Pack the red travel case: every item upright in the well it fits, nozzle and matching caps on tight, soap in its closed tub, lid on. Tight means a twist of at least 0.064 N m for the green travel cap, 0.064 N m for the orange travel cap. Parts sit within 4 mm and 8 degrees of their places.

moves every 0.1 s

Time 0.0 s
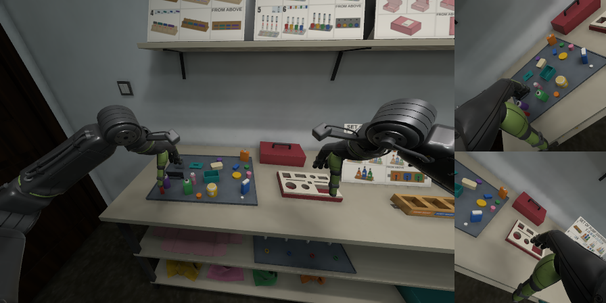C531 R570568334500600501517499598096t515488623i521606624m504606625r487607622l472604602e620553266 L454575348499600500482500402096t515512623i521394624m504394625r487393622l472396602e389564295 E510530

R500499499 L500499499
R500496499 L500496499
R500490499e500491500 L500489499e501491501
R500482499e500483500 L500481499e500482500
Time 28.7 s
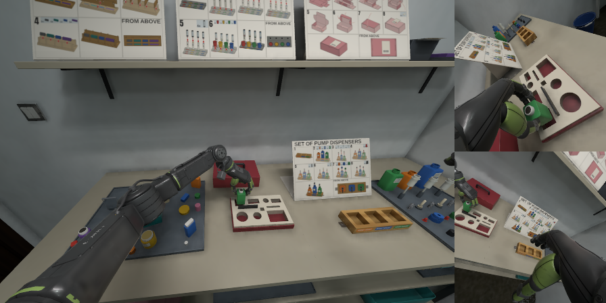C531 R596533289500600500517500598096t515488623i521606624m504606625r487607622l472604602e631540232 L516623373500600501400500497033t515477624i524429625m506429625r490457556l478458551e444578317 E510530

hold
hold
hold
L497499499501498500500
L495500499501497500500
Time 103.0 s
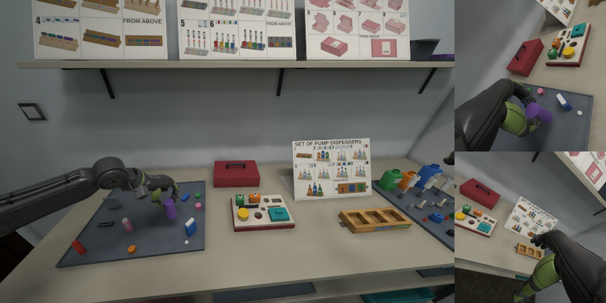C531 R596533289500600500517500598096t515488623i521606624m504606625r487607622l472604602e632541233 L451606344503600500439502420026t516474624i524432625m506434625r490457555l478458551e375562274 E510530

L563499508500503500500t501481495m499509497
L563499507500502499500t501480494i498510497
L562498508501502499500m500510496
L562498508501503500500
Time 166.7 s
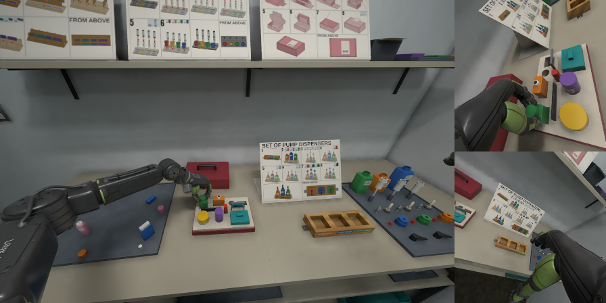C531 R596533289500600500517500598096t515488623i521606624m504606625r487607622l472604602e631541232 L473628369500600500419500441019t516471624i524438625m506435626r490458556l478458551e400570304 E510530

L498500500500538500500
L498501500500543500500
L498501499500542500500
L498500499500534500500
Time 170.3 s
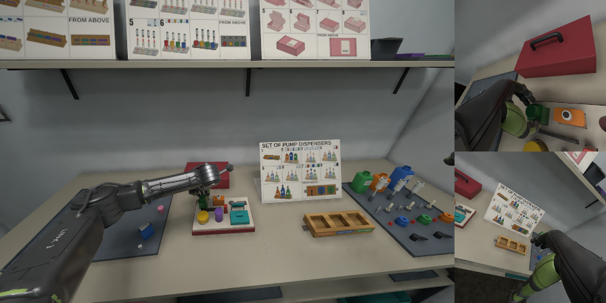C531 R596533289500600500517500598096t515488623i521606624m504606625r487607622l472604602e631541232 L473628370501600500565499424035t515479624i524428625m506428626r490460566l479461560e421576314 E510530

Lt500495500
Lt500495500i500505500m500506500
L498500498t500496500i500505500m500506500
L498500499500500500500t500495500i500505500m500503500
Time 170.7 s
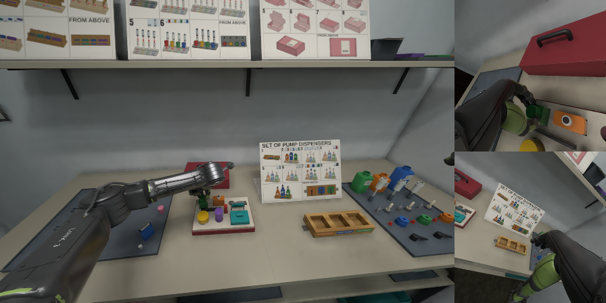C531 R596533289500600500517500598096t515488623i521606624m504606625r487607622l472604602e631541232 L473627370501600500571500429025t515474625i524434625m507434626r490460566l479461560e424577314 E510530

Lt500501500i500505500m500501499
L499499499t500498500i500501500m499503499
Lt500491498i499503499m499506498l500500499
Lt501485496i499504498m499508497r500500497l500500497
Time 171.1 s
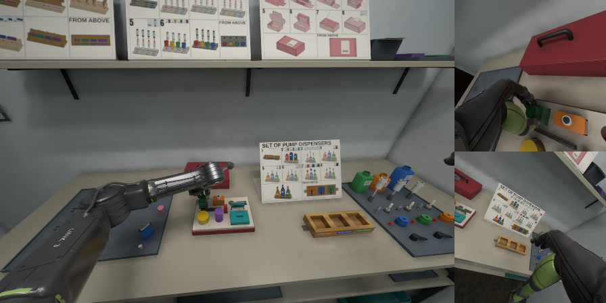C531 R596533289500600500517500598096t515488623i521606624m504606625r487607622l472604602e631541232 L473628370500600500571500430022t515473625i524437626m506436626r490460566l479461560e424577314 E510530

Lt501488497m500506498l501500497
L499500499500507500500t501488497i499505499m500507498r500500497
L499500499500519500500t500487497i499505499m500508497r500500497l501499497
L499500498500532500500
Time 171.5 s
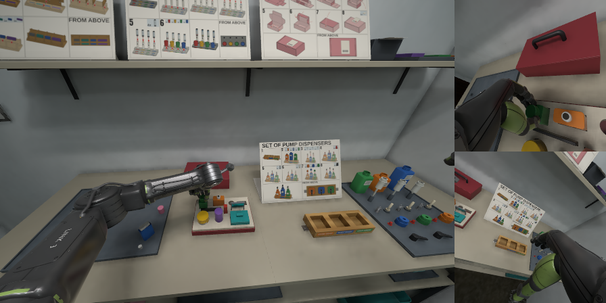C531 R596533289500600500517500598096t515488623i521606624m504606625r487607622l472604602e631541232 L473628370500600500561500421020t516472625i523438625m506436626r490460562l479461556e420576313 E510530

L498500497501543499500t500486496i499506498r500500497l500500498e463492486
L498500497501548499500t500485496m500509497r500499497l500500498
L498501497500549500500t500483495i499507497m500510496l500500498
L498501498500548500500i499508498r500499498l500499498
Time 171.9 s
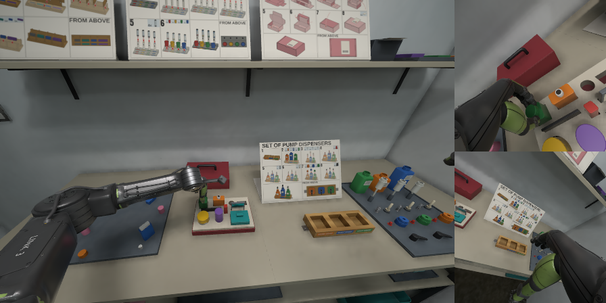C531 R596533289500600500517500598096t515488623i521606624m504606625r487607622l472604602e631541232 L474628370500600500497500400020t516472625i523438625m506436626r490459558l479460553e405573307 E510530

L498501498500547499500r500499498e478491487
L498500498500544499500l500499499e485487492
L497500499501539499500
L497500499501535499500r499499499l500499499
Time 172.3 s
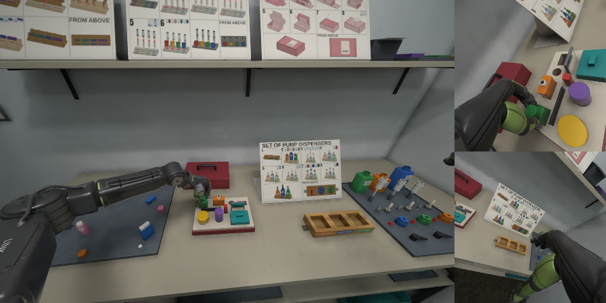C531 R596533289500600500517500598096t515488623i521606624m504606625r487607622l472604602e631541232 L473628369500600500436500423019t516471624i524438625m506436626r490458557l478459552e399569303 E510530

L497500499500535499500
L498501499500536500500
L498501500500537500500
L498501500500540500500
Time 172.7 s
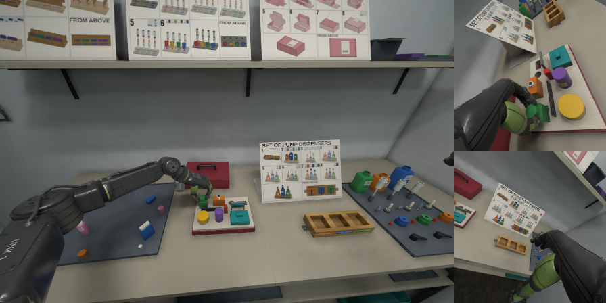C531 R596533289500600500517500598096t515488623i521606624m504606625r487607622l472604602e631541233 L473628369500600500406500467019t516471624i524438625m506436626r490458556l478458551e403572306 E510530

L498501499500543500500
L498501499499538500500
L499501499499529500500
L499500499500516500500t499483494r500499500
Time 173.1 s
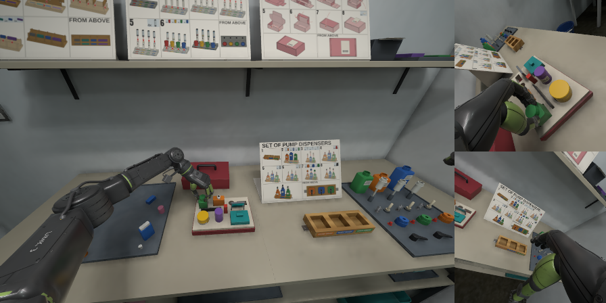C531 R596533289500600500517500598096t515488623i521606624m504606625r487607622l472604602e631541232 L473628370501600500402501520019t516471624i524438625m506436626r490458556l478458551e415574312 E510530

L498500498500506500500
hold
Lt499486496i499506498m500509497
L499500499t500488497i499505498m500508497
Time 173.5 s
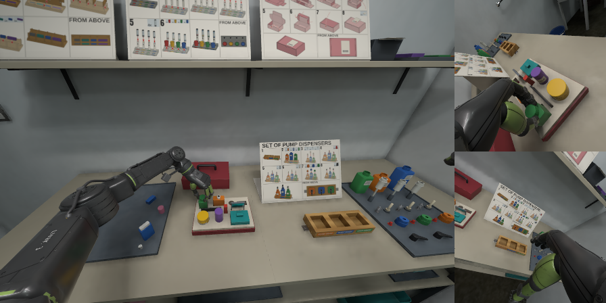C531 R596533289500600500517500598096t515488623i521606624m504606625r487607622l472604602e631541232 L473628369501600500403501526019t514471624i524438625m507435626r490457556l478458551e417574313 E510530

Lt500495499i500502499m500503499
Lt500501500i500499500m500499500
Lt500503500i500497500m500497500
Lt500505500i500495500m500496500
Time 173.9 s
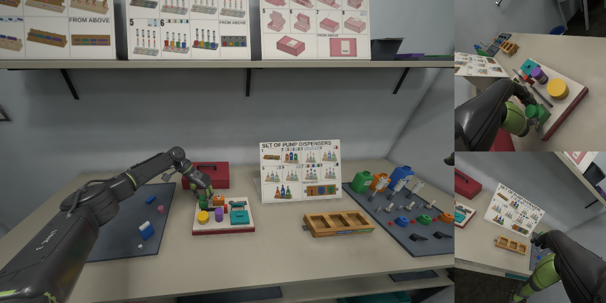C531 R596533289500600500517500598096t515488623i521606624m504606625r487607622l472604602e631541232 L472628369501600500403501526023t514473624i524436625m507433626r490457556l478458551e417574313 E510530

Lt501507500i500490500m500493499r500500503l500500502
Lt501504500i500492500r500502506l500501503
Li500496500r500501503l501503504
L500498499500499500500m499500500r500502505l501502505
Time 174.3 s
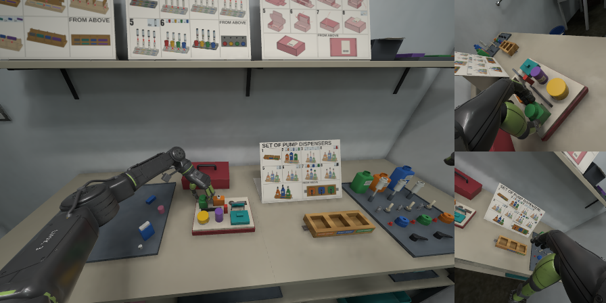C531 R596533289500600500517500598096t515488623i521606624m504606625r487607622l472604602e631541232 L473628369501600500403501525037t515479624i524427625m507426625r490458561l478460555e417574312 E510530

L500498499500489500500i500501500m500501500r500501505l500500503
L499498499500477500500l500500503
L499499499500466500500t500499500m500501500e469497484
L500498499500458500500r500500501
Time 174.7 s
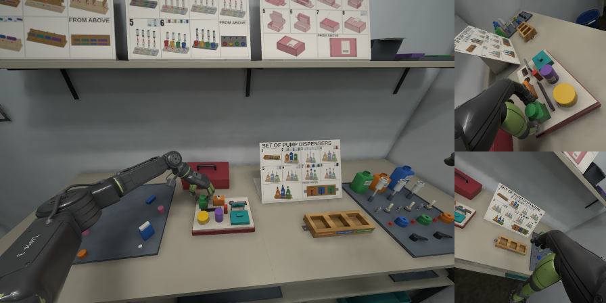C531 R596533289500600500517500598096t515488623i521606624m504606625r487607622l472604602e631541232 L473629369499600500401499486035t515478624i524428625m506428625r490459565l478461558e408574308 E510530

L500498498500458499500l501500501
L501498498500462499500
L501498499500465499500
L501499499500465499500
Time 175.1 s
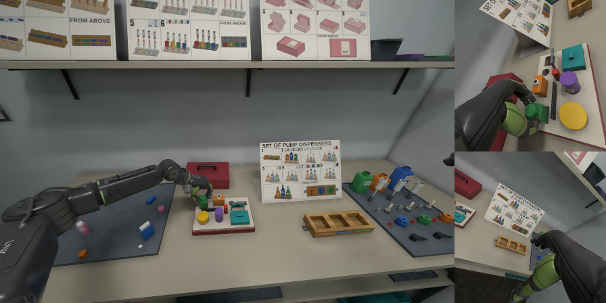C531 R596534289500600500517500598096t515488623i521606624m504606625r487607622l472604602e632541232 L473629369500600500424500435035t515478624i524428625m506428625r490459566l479461559e399571303 E510530

L501499500500464499500
L500499500500462500500
L500499499499459500500
L500499500499456500500
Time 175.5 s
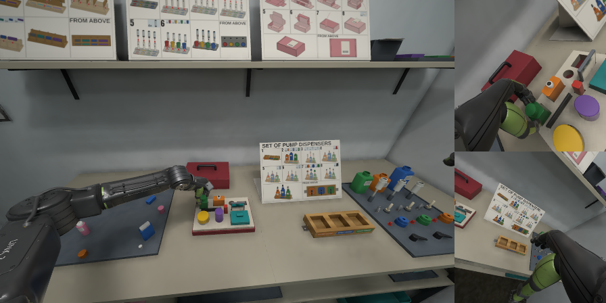C531 R596534289500600500517500598096t515488623i521606624m504606625r487607622l472604602e632541232 L473629369501600499474499403035t515478624i524428625m506428625r490459566l479461559e400571304 E510530

L500499501500453500500
L501499501500452501500
L500499501499451501500e539508519
L499499500499453500500
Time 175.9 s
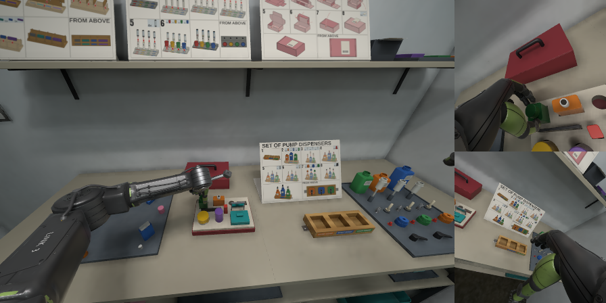C531 R596534289500600500517500598096t515488623i521606624m504606625r487607622l472604602e631541232 L474628370501600500536500407035t515478624i524428625m506428625r490459566l479461559e413575311 E510530

L499498500499462501500
L499499499499473501500t500496500i500505500m500505500
L499499499499486501500
Lt500496500i500505500m500505500
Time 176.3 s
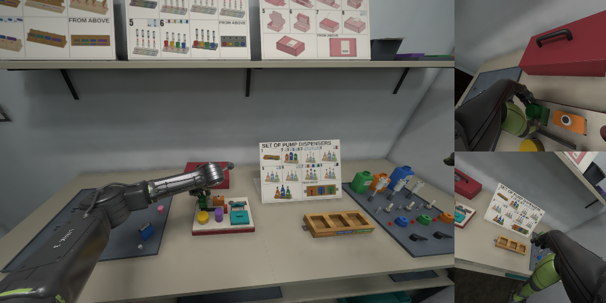C531 R596533289500600500517500598096t515488623i521606624m504606625r487607622l472604602e631541232 L473628370500600500571500429027t515475624i524433625m506432625r490459566l479461559e423577314 E510530

L498500499500499500500t500497500i500505500m500505500
Lt500497500i500505500m500505500
Lt500501500i500505500m500499500
L499499499i500505500m500499500
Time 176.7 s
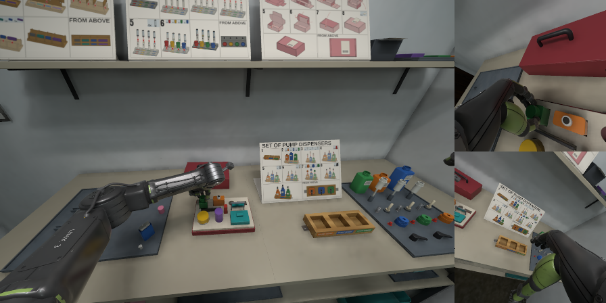C531 R596533289500600500517500598096t515488623i521606624m504606625r487607622l472604602e631541232 L473628370501600500571500430023t515474624i524438626m506434626r490459566l479461559e424577314 E510530

Lt500494499i499502499m500504499
Lt501484496i498506497m500509497r500500498l500500498
Lt501483496i499507497m500509497r500500497
L499499499500503500500t501482495i499508498m499509497r500500497l501500497e497496500
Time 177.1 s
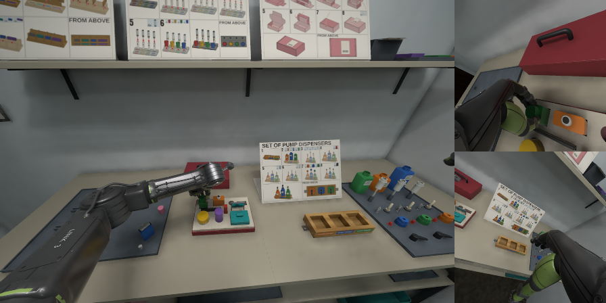C531 R596533289500600500517500598096t515488623i521606624m504606625r487607622l472604602e631541232 L473628370500600500571500429020t515472624i524439625m506436625r490459564l479461557e424577314 E510530

L499500498500513500500t501481494i499509497m499510496r500500497e489495498
L499501498500524500500t501480494m499511496r500500497l501499498
L499501498500535500500t501479493i498510496m500512495r500500497l500500498
L498501498500543499500t501477492i498511496m500513495r500500497l500500498
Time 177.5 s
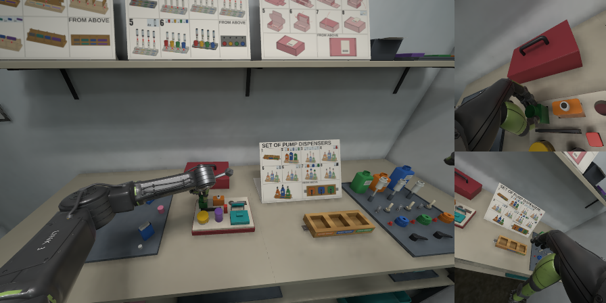C531 R596533289500600500517500598096t515488623i521606624m504606625r487607622l472604602e631540232 L473628370500600500544500410018t516471624i524440625m506436625r490460561l479460555e416575312 E510530

L498501497500547499500t502474491i498512496m500514494l500500498e463492483
L498501497501546499500t502473490r500499497l500499498
L498501497501545499500l500499498
L498501497500544500500e481490489
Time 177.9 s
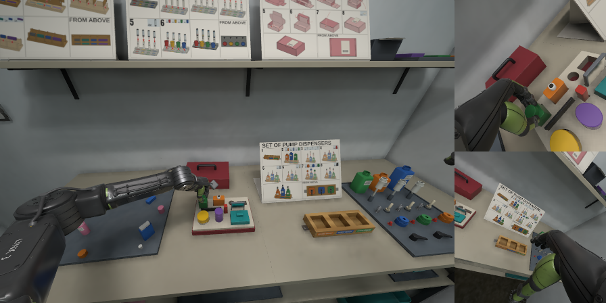C531 R596533289500600500517500598096t515488623i521606624m504606625r487607622l472604602e631541233 L474628369500600500469500405018t516471624i524440625m506436625r490459557l479459552e402572305 E510530

L498501498500541500500m499515494r500499499l500499499
L497501499500537499500
L497501499500535499500
L497500500501535500500t501475491r499499499
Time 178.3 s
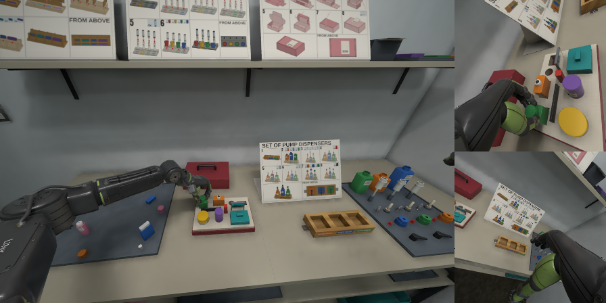C531 R596533289500600500517500598096t515488623i521606624m504606625r487607622l472604602e631541233 L473629369500600500423500436017t517470624i524440625m505436625r490458557l478458551e399569303 E510530

L497501500501534500500
L497501500500531499500e512504508
L498501499499527499500t499474491
L498501499500525500500
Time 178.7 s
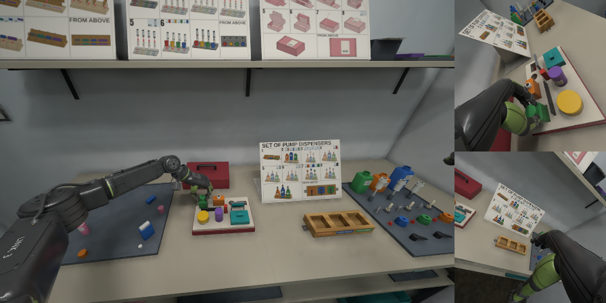C531 R596533289500600500517500598096t515488623i521606624m504606625r487607622l472604602e631541233 L473628369501600500404501471017t518470624i524439625m505437625r490457556l478458551e403571306 E510530

L498501499500525500500
L498500499500523500500
L498501499500521500500t496475490i497513495
L498501499500517500500
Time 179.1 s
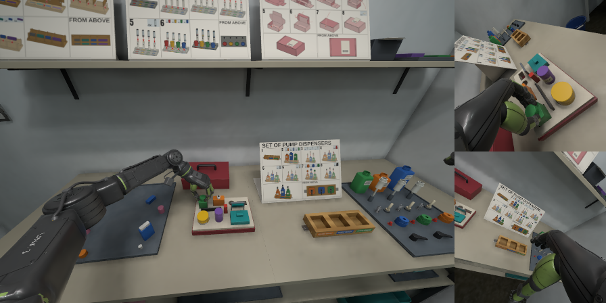C531 R596533289500600500517500598096t515488623i521606624m504606625r487607622l472604602e631541232 L473628369501600500400501508017t519470624i524439625m505437625r490457556l478458551e411573310 E510530

L498500499500514501500
L498500500500509501500
Lt493476491i498515495
hold
Lt491476491
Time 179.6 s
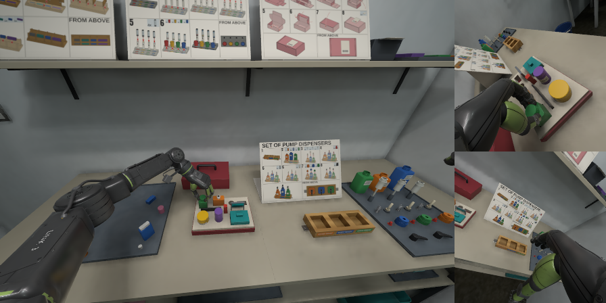C531 R596533289500600500517500598096t515488623i521606624m504606625r487607622l472604602e631541232 L473628370501600500402501518017t521470624i524438625m504437625r490457556l478458551e415573312 E510530

Lt496479493i499514495m501513494
Lt495490497i499506498m501506498
Lt500501500i500499500m500499500
Lt499502500i499497500m500497500
Lt499504500i500496500m499496500
Lt497507500i500492500m500493500r500502502l500501502
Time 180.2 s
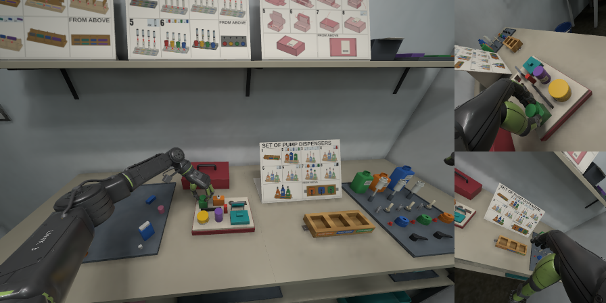C531 R596533289500600500517500598096t515488623i521606624m504606625r487607622l472604602e631541232 L473628369501600500402500518023t521472624i523435625m504434625r490457556l478458551e415573312 E510530

Lt496506500i500492500m501493500r500502506l500501503
Lt496503500i500493500r500500505l501503504
Li500495500m502497500r500500503l501501505
L499495498t498500501m502498500r500500502
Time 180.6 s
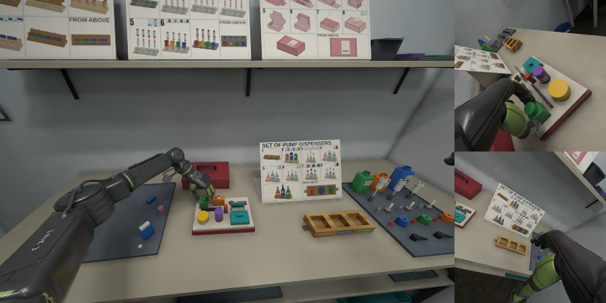C531 R596533289500600500517500598096t515488623i521606624m504606625r487607622l472604602e631541232 L473629369500600500402500519036t516478624i523426625m506426625r490459562l479461557e415573312 E510530

L499488499i501498500m501501500r500500502l500499503
L499483500t499500500i501502500m500502500r500500502l500500502
L500482499i500503500r500500502
L499480498m500501500r500500502
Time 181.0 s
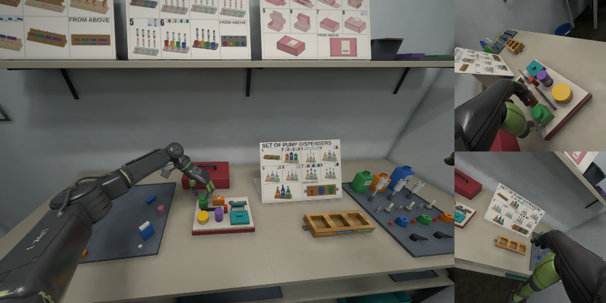C531 R596533289500600500517500598096t515488623i521606624m504606625r487607622l472604602e631541232 L473622369500600500402500519035t515477624i524428625m506428625r490459564l478461559e414571312 E510530

L499478499
L499484499i500501500r500501501
L500493499
hold
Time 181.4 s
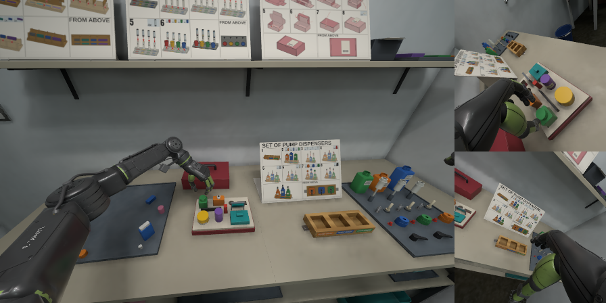C531 R596533289500600500517500598096t515488623i521606624m504606625r487607622l472604602e631541232 L472617369500600500402500519034t515477624i524429625m506428625r490460566l478461559e413569312 E510530

hold
hold
B502496493
B505486478
B509475461
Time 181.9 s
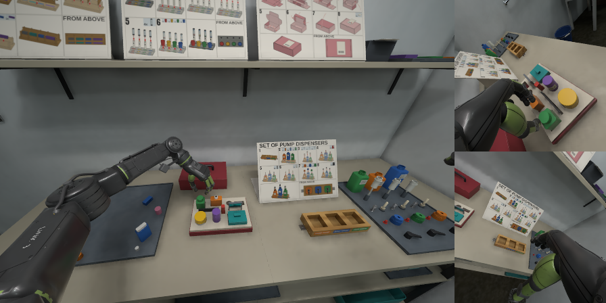C531 R596533289500600500517500598096t515488623i521606624m504606625r487607622l472604602e634540231 L473617369501600500402501519034t515477624i524429625m506428625r490460566l478461559e417569313 E510530

B512466448
B513460440
B513460440
L498498497500500500500 B511467449
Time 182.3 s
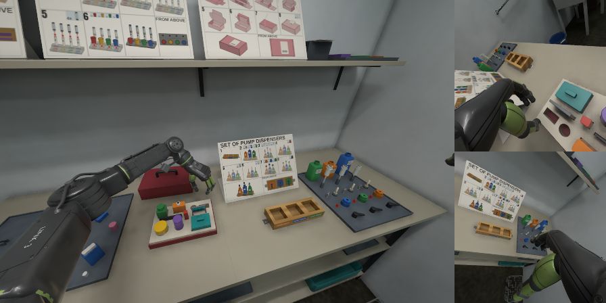C531 R596534289499600500518500598096t515488623i521606624m504606625r487607622l472604602e630541231 L473617369500600500402500519034t515478624i524429625m506428625r490460566l478461559e413569311 E510530

B508477463
B504488481
hold
hold
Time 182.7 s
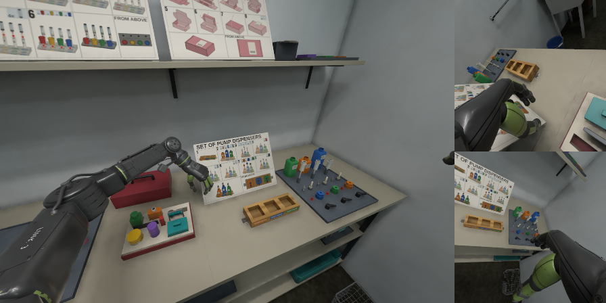C531 R594533289500600500517500599096t515488623i521606624m504606625r487607622l472604602e630540233 L471617369500600500402500519034t515477624i524429625m506428625r490460566l478461559e411569312 E510530

hold
hold
hold
hold
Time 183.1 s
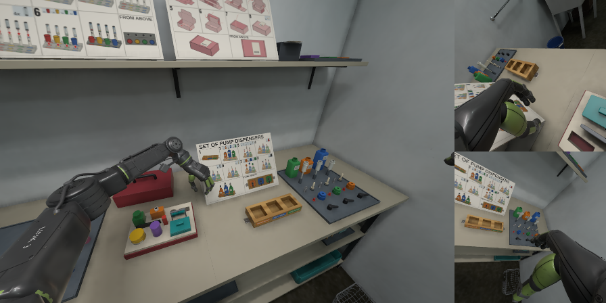C531 R596533289500600500517500598096t515488623i521606624m504606625r487607622l472604602e632541232 L473617369501600500402501519034t515477624i524429625m506428625r490460566l478461559e414569312 E510530

hold
hold
L498499499
E511502
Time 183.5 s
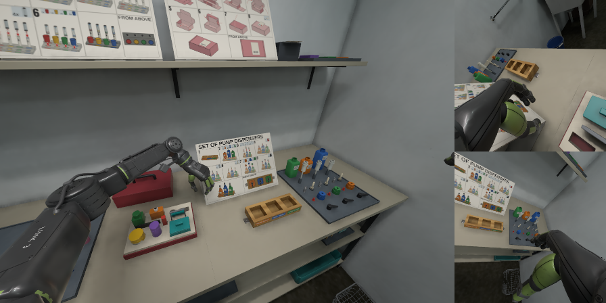C531 R596533289500600500517500598096t515488623i521606624m504606625r487607622l472604602e631541232 L472617369500600500402501519034t515477624i524429625m506428625r490460566l478461559e413569312 E510530

E537508
E571515
E602522
R499499499 E621526
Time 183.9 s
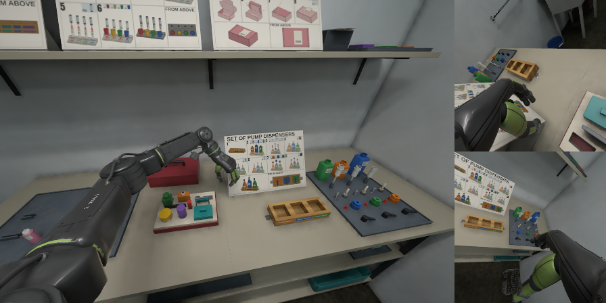C534 R608532264500600500541500591096t515488623i521606624m504606625r487607622l472604602e629539200 L508616372500600500409501542034t515477624i524429625m506428625r490460566l478461559e437567331 E524533

E626527
E614524
E588518
E552511
